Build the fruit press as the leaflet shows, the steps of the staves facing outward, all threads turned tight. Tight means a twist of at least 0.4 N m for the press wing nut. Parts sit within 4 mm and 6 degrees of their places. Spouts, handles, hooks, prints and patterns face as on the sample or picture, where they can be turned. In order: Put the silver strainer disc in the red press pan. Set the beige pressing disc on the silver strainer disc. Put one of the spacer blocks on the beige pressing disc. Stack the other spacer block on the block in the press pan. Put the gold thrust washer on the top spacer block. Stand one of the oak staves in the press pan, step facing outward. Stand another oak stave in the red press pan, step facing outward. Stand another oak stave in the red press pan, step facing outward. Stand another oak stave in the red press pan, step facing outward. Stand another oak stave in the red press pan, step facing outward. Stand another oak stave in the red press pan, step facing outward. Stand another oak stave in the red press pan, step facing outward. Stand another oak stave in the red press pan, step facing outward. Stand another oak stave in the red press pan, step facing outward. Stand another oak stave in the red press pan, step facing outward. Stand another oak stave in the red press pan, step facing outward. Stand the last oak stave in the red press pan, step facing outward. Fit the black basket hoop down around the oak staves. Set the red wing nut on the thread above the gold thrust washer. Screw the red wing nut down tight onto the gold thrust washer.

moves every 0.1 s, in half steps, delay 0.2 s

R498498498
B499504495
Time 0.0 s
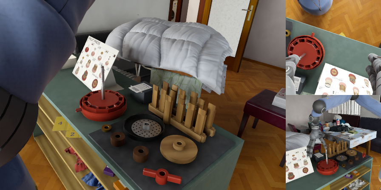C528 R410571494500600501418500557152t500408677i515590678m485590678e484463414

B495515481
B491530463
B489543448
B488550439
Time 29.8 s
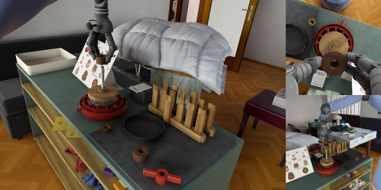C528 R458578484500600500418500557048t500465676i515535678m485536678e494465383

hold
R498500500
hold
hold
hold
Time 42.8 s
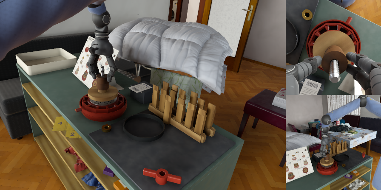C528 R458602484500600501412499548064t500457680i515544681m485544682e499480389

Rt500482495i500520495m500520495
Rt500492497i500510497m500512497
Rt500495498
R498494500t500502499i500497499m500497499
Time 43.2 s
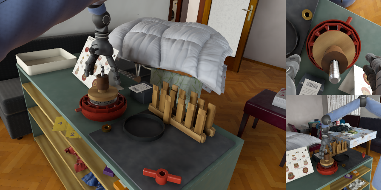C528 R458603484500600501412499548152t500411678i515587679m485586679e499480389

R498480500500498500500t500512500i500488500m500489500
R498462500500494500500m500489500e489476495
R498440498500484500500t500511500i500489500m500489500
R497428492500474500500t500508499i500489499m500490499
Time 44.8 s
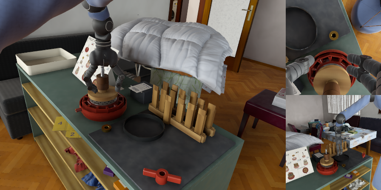C528 R465605452500600501403501475070t500446677i515537666m485539670e510468365

R505576461500464500500t500512486i500498496e522536499
R504578469500464500500t500510488i500500499m500500499e517538510
R502574480500466498500t500509498i500496498m500495497
R499568490500470498500t500497504i500500499m500500499
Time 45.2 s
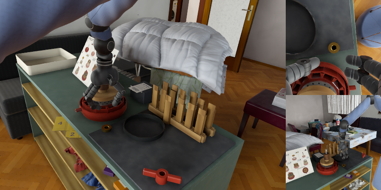C528 R468621442500600501413500450051t500460666i515534660m485534661e515475363

R498554496500476500500t500499499
R498536498502484500500t500501495i500499500m500500499
R500516498t500502493i500501501m500501501
hold
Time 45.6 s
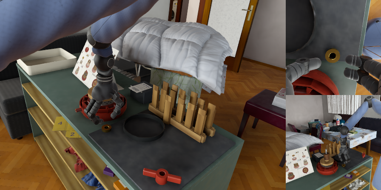C528 R468635440500600500426500433049t500463665i515534660m485534660e517483368

R496496500500500500500m500501501
Rt500500499
R498500502
R498514502e499512508
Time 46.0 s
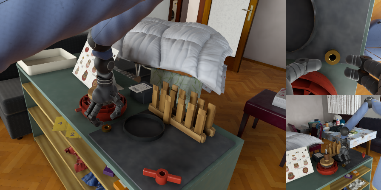C528 R468636440500600501427501432047t500464659i515534660m485534660e518484368

R498530504e502522514
R498542502e506534517
R500546500e508538517
R498538500
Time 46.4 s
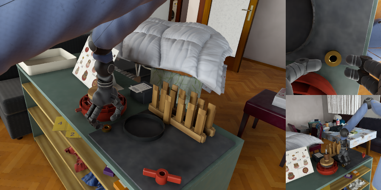C528 R468640441500600501427501432047t500464659i515534660m485534660e517486370

R496526500
R498512500
hold
Rt500504500i500495500m500495500
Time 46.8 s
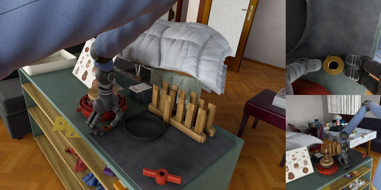C528 R468648440500600501427501432047t500464659i515534660m485534660e518492373

hold
hold
Rt500506500i500495500m500495500
Ri500495500m500495500
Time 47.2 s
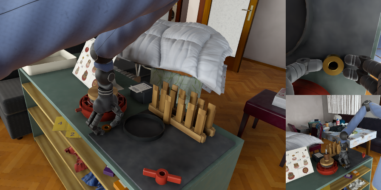C528 R468648440500600501427501432041t500467659i515531660m485531660e518493373

hold
Rt500499500i500500501m500500501
Rt500501499i500499500m500499500
Rt500503498i500498499m500497499
Rt500505498i500497499m500496499
hold
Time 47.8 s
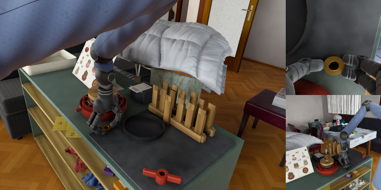C528 R468648441500600501427501432035t500470658i515527660m485528660e518493373

Rt500505498i500496499m500495499
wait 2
R498488500t500505499i500496499
R498474500
R498460500
R496448502
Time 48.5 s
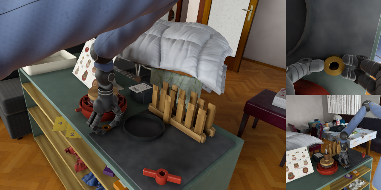C528 R468647440500600501427501432033t500471658i515527659m485527660e518493373

R497428506e488450481
R495410513e481438478
R493400525e474440485
R488400538498500500500e471444493
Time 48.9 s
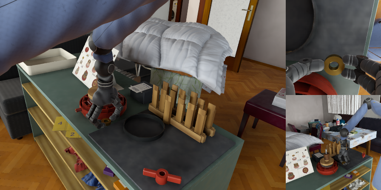C528 R468637441500600501427501432033t500471658i515527660m485527660e517485369

R486404550e464450506
R485408558e459454515
R483414564
R484416568500500498500
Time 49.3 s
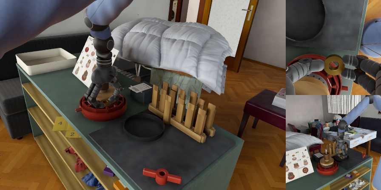C528 R467616448500600501427501432033t500471659i515527660m485527660e511471367

R482420573
R481422575
R481424575e448472536
R480426573e442472539
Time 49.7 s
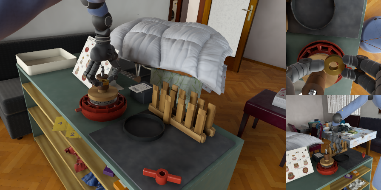C528 R463598462501600500427501432033t500471659i515527660m485527660e501463372

R480440573498500498500
R482462571
R488496548
R493520523
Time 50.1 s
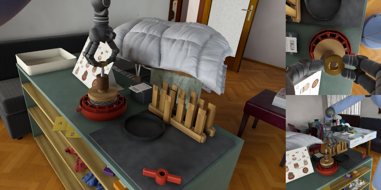C528 R460584478501600499427500432033t500471659i515527660m485527660e489457380

R498518504502500500500
R498504500
hold
hold
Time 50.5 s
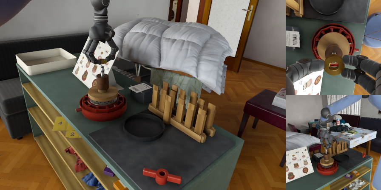C528 R458586485501600499427500432033t500471659i515527660m485527660e486460386

R498504500502500502500
R498510500
R498518498
R498522498
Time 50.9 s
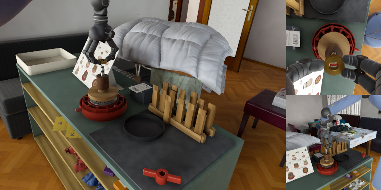C528 R458586485501600500427501432033t500471659i515527660m485527660e487460385

R498526500
R496528500
R496538500e508524513
R498546498e510528515
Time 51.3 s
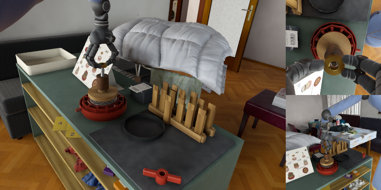C528 R458591485500600500427500432033t500471658i515527660m485527660e489463386

R498540500e510526513
R498528500e507522511
R498516500e505514507
hold
